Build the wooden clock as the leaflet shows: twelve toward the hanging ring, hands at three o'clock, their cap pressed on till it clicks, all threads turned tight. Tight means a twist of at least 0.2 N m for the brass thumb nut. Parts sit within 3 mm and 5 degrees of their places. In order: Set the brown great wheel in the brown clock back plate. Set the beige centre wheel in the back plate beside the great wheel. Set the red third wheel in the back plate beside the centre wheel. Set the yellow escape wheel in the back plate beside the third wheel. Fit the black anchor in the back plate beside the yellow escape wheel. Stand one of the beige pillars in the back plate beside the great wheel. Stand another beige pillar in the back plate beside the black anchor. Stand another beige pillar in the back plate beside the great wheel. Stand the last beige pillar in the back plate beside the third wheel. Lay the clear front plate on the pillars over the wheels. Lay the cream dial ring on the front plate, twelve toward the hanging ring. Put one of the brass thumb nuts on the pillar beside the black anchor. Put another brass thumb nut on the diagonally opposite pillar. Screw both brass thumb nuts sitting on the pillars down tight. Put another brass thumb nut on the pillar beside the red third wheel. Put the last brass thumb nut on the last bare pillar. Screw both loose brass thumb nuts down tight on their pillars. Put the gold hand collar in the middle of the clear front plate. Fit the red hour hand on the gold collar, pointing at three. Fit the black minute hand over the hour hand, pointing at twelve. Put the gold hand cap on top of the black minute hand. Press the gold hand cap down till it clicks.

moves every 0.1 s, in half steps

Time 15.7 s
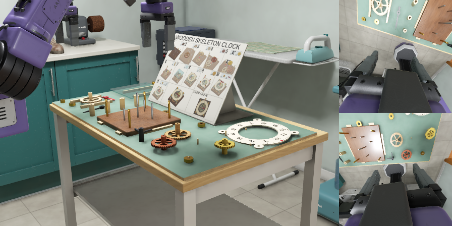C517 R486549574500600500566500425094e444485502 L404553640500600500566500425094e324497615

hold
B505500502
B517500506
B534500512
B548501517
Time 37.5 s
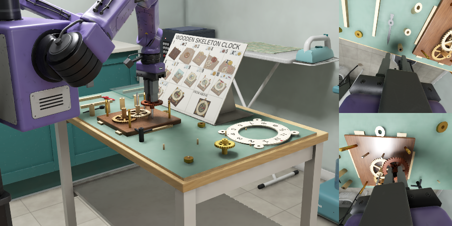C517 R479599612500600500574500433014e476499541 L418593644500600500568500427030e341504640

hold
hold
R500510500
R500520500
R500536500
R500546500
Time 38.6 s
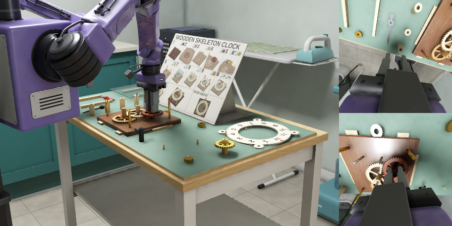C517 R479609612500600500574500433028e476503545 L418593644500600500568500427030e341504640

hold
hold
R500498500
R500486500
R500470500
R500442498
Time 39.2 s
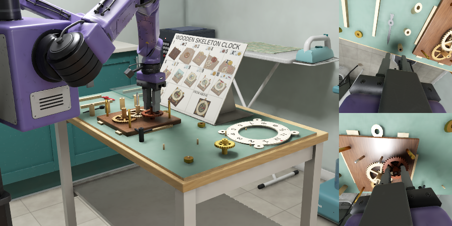C517 R479608612500600500574500433030e476503544 L418593644500600500568500427030e341504640

R504422493
R528426462e518452446
R556444427500500500503e535452426
R578472397e549458414
R587492386e550466410
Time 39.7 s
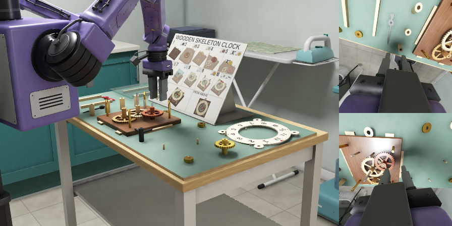C517 R486596602500600500574500433033e480494534 L418593644500600500568500427030e341504640

R588504382e549476412
R587508382e546482411
R587510382e544488409
R587510382e540492410
R588510382e537496409
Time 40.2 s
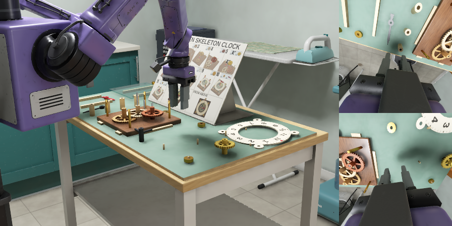C517 R503597580500600501574501433033e489491517 L418593644500600500568500427030e341504640

R588510382e533500408
R588510382e531504408
R587510384498500499503e529510407
R587510384
R587510384
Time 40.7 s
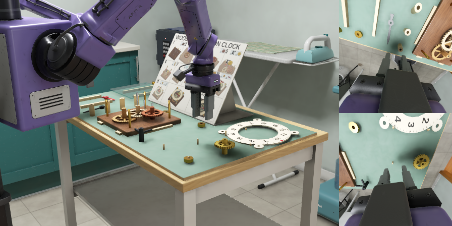C517 R520599558500600500574500433036e495491499 L418593644500600500568500427030e341504640

R582510389
R574510400
R556514427
R538520452
R519520475
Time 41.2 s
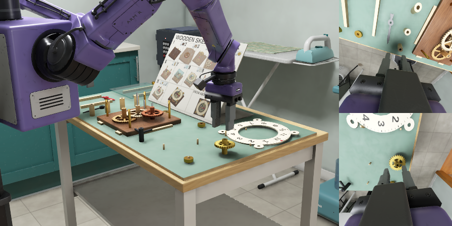C517 R532602542500600500574500433036e497495486 L418593644500600500568500427030e341504640

hold
hold
hold
hold
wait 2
R502508501
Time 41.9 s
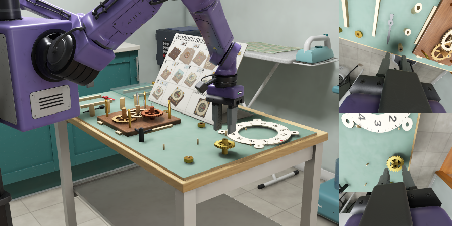C517 R532603541500600500574500433036e498495486 L418593644500600500568500427030e341504640

R502518501e510514500
R502534501e518522506
R502544501500500502500e521526509
R500546500
R500540500
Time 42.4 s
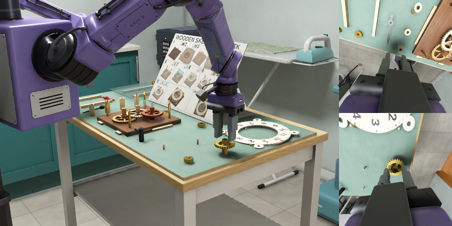C517 R533610541500600500574500433036e501499487 L418593644500600500568500427030e341504640

hold
R500514500
R500504500
hold
hold
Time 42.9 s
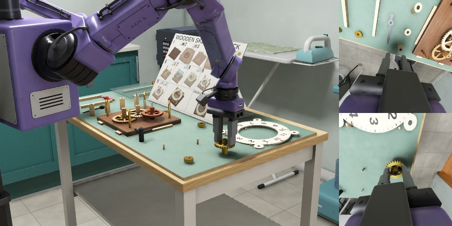C517 R533612541500600500574500433036e502500488 L418593644500600500568500427030e341504640

R500500500500500500464
hold
hold
hold
R500492500
R500478500
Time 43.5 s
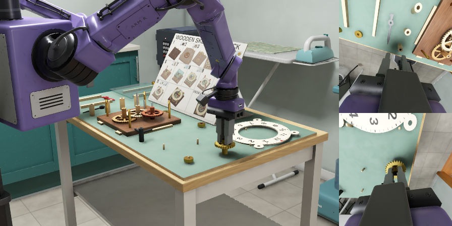C517 R533612541499600500574500433014e502500488 L418593644500600500568500427030e341504640

R500452500
R500424500
R492414510
R480424528e474468494
R470444544
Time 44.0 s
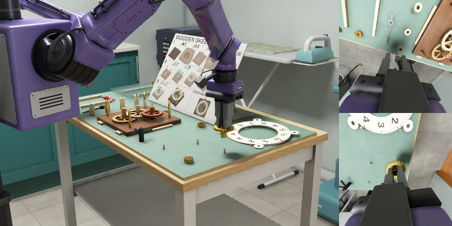C517 R531599543500600500574500433014e497494485 L418593644500600500568500427030e341504640

R462458557
R454466573
R440472591
R428476608e482482578
R418480621e481486589
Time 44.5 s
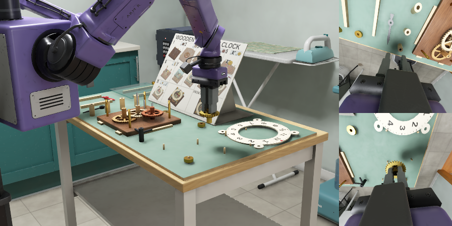C517 R523593557500600499574500433014e494490495 L418593644500600500568500427030e341504640

R416482628e477492592
R414484628e474494595
R416484628e468498596
R414482628e466502597
R414482628e462508596
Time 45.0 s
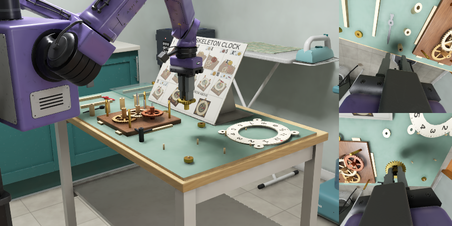C517 R507590581500600499574500433014e489489513 L418593644500600500568500427030e341504640

R414482628e459514594
R414484628e457520595
R416484628e455526593
R416484628e451532594
R416484628e449538593
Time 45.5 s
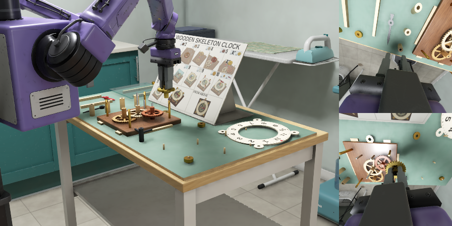C517 R490586607500600499574500433014e480493532 L418593644500600500568500427030e341504640

R420498618e451548588
R431524603
R449548576
R468556547
R487548522
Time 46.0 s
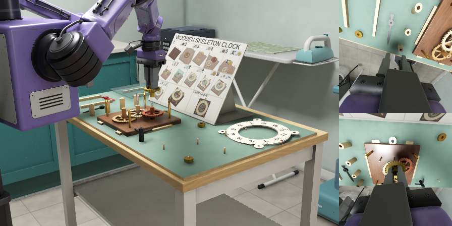C517 R478592624499600499574500433014e473503547 L418593644500600500568500427030e341504640

R498530507
hold
hold
hold
R500500500
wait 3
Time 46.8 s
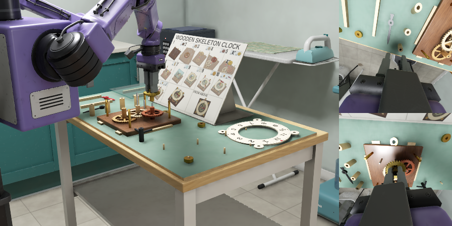C517 R478594624499600500574500433014e472505548 L418593644500600500568500427030e341504640

hold
R500504500
R502508500
R502514500
R502516500
R500516500
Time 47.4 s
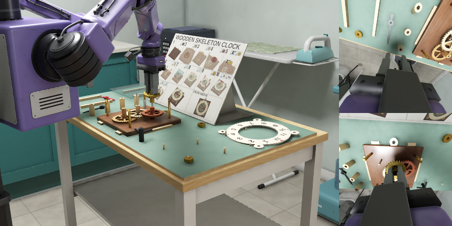C517 R478596624499600500574500433014e473506549 L418593644500600500568500427030e341504640

R500516500
hold
hold
hold
hold
R500510500
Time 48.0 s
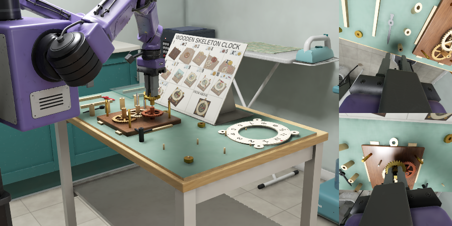C517 R478598624500600500574500433014e473506549 L418593644500600500568500427030e341504640

R500520500
R500536500
R500546500
R500548500
R500542500501500498500
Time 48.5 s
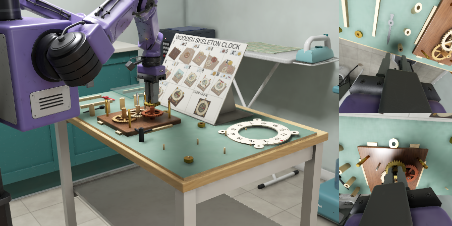C517 R478605625499600500574500433014e473510551 L418593644500600500568500427030e341504640

hold
R500514500501500498516
R500504500500500500500
R500502500
hold
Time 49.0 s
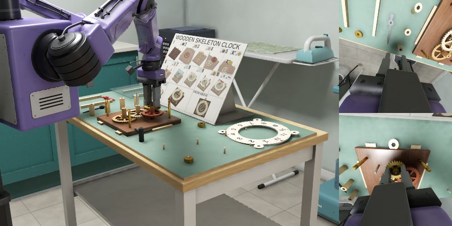C517 R478608625500600500574500433030e473511552 L418593644500600500568500427030e341504640

R500498500
R500486500
R500470500
R500446498
R499428494500492500500
